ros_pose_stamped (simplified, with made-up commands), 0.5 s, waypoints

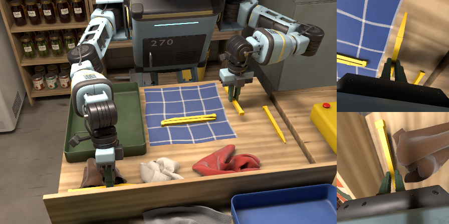R 766 -284 55, 34 -1 -94, -94 0 -34, 12. L 414 176 49, -1 0 -100, -8 100 0, 11. Base. Camera 1441 -201 832, -78 10 -62, 14 99 -1
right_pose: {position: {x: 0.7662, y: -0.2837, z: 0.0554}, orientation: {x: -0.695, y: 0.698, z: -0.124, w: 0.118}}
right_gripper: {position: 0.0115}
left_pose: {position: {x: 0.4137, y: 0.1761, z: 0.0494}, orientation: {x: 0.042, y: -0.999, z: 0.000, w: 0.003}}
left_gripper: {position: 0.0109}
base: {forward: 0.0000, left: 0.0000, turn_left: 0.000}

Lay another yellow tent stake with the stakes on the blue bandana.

right_pose: {position: {x: 0.7459, y: -0.2789, z: 0.1002}, orientation: {x: -0.696, y: 0.698, z: -0.123, w: 0.118}}
right_gripper: {position: 0.0060}
left_pose: {position: {x: 0.4259, y: 0.1145, z: 0.0600}, orientation: {x: -0.246, y: -0.969, z: 0.002, w: 0.004}}
left_gripper: {position: 0.0055}
